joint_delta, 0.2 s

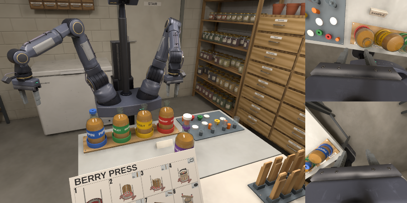R joints -18 9 -75 91 -2 70 -26, 280 -541 1032, 0 0 -100, -49 -87 0, 60. L joints -23 0 -13 123 -22 62 25, 319 215 993, 0 -1 -100, 7 -100 1, 50. Torso joints 492. Base. Camera 1269 -270 1447, -84 32 -43, 34 94 2

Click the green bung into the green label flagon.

R499500500500499500501500 L561490446508479467444503 B500500500
